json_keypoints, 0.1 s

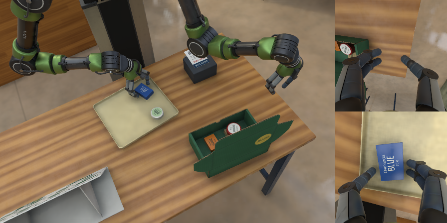R 140 2 23, 19 11 -97, 51 -86 0, 67, tips 0 -43 145, 12 41 147, -12 42 146. L 441 499 142, 1 -17 -99, -7 98 -17, 42, tips 0 31 146, 12 -29 147, -12 -29 147. Base. Camera 1009 -48 1141, -53 9 -84, 32 94 -10
{"right": {"points": [116.9, -11.9, 140.4, 117.7, 38.8, 23.3, 162.4, -35.8, 23.5], "thumb": [0.0, -42.6, 145.3], "index": [11.5, 41.4, 146.5], "middle": [-11.5, 41.6, 146.4]}, "left": {"points": [439.6, 519.3, 260.4, 438.4, 529.4, 136.8, 442.8, 468.0, 147.5], "thumb": [0.0, 30.5, 145.8], "index": [11.5, -29.2, 146.7], "middle": [-11.5, -28.9, 146.6]}, "base": [0.0, 0.0, 0.000]}

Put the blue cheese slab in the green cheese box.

{"right": {"points": [117.0, -12.2, 138.6, 118.1, 38.1, 21.6, 162.0, -35.0, 21.7], "thumb": [0.0, -40.8, 145.3], "index": [11.5, 39.6, 146.5], "middle": [-11.5, 39.6, 146.6]}, "left": {"points": [439.6, 519.4, 260.1, 438.5, 529.3, 136.6, 442.9, 468.1, 147.3], "index": [11.5, -28.6, 146.4], "middle": [-11.5, -29.2, 146.6]}, "base": [0.0, -0.1, 0.000]}
